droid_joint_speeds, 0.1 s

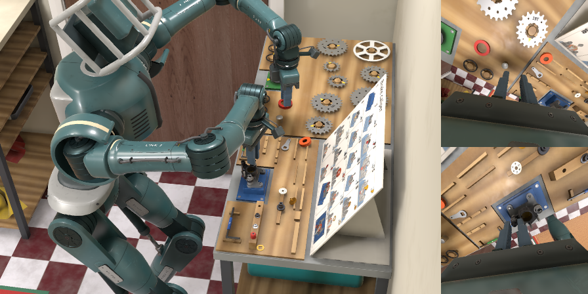R joints 104 11 -103 97 -78 78 -79, 402 22 80, 0 0 -100, -31 -95 0, 15. L joints 109 50 -107 101 -78 85 68, 467 242 112, -1 -1 -100, 33 -94 0, 24. Torso joints 362. Base. Camera 630 -1411 1428, -16 73 -67, 98 17 -5

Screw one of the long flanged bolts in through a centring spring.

[-0.07, 0.02, 0.07, 0.00, -0.06, 0.07, -1.05, 0.87, 0.00, 0.00, 0.00, 0.00, 0.00, 0.00, 0.00, 0.78, 0.000, 0.000, 0.000, 0.00]
